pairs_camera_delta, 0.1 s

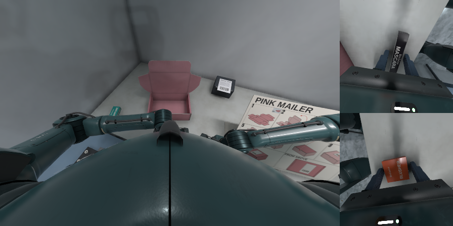R 175 199 531, -20 51 84, 20 -81 55, 73. L -23 143 565, 0 57 82, -31 78 -54, 40. Base. Head 0 56. Camera 567, 0 -56 -83

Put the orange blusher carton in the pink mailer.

R: position x=+0 y=+0 z=+0 grip=-1 | L: position x=+0 y=+0 z=+0 grip=-3
